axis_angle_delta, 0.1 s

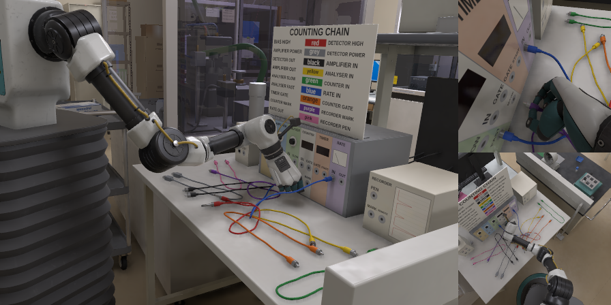R 507 -541 843, 63 9 -77, -40 -82 -42, 2, tips 19 33 107, 18 57 109, 6 45 62, -11 43 56, -22 42 51. Base. Camera -551 -1000 1266, 80 53 -27, 56 -83 3

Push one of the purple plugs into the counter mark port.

position: 0.6 -0.5 -0.4; rotation: 0.46 0.43 0.77 1.0; gripper: 0.0; thumb: 0.0 0.6 -0.3; index: 0.1 -0.7 -0.4; ring: 0.0 0.0 0.0; little: 0.1 -0.1 0.1
base: 0.0 0.0 0.0
